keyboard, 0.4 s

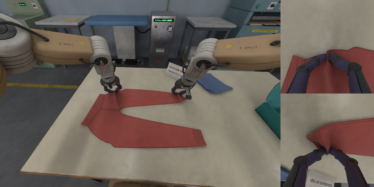R 219 436 430, 2 94 34, -100 0 6, 0, tips 0 -9 147, 0 8 147. L -157 436 449, -6 94 34, 98 -1 20, 2, tips 0 11 147, 0 -7 147. Base. Camera 453, 0 71 70, 100 0 0

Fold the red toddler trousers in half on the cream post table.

R> r4 x1 thumb 0 19 -15 index 0 -25 -24 L> a1 r3 x2 thumb 0 -23 -17 index 0 32 -28
